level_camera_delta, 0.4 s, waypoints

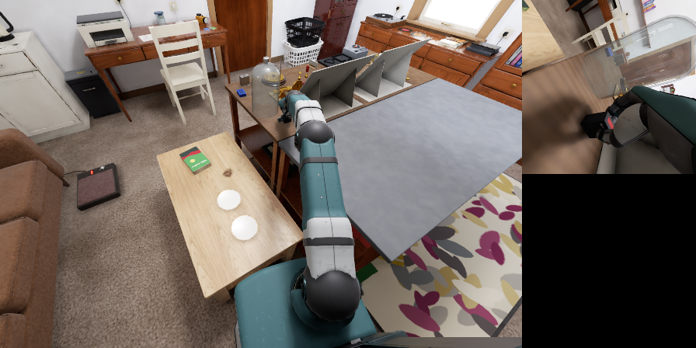R 141 608 903, 33 89 31, -45 -14 88, 18, tips 16 31 124, 21 64 125, 4 65 125. Base. Head -13 51. Camera 652, 0 77 63, 100 0 0

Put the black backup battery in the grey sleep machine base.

R500497500500500500485t503526490i499481493m501490496 B500500500
